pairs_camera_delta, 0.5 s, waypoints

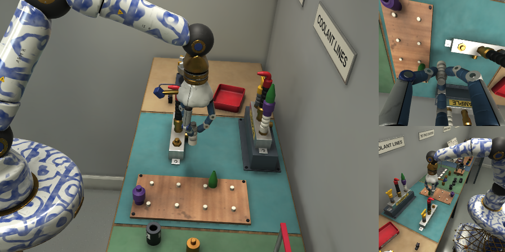R 11 6 1014, -3 80 60, 40 -54 74, 17, tips 0 -17 145, 14 8 145, -14 8 145. Base. Camera 760, 4 -79 -61

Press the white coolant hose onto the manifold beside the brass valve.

position x=-41 y=-32 z=+47 rotation rx=+0.7 ry=-7.8 rz=-5.4 grip=-15 thumb thumb_x=+0 thumb_y=+16 thumb_z=-9 index index_x=-23 index_y=-13 index_z=-16 middle middle_x=+23 middle_y=-12 middle_z=-15 | base forward=+0 left=+0 turn_left=+0.0
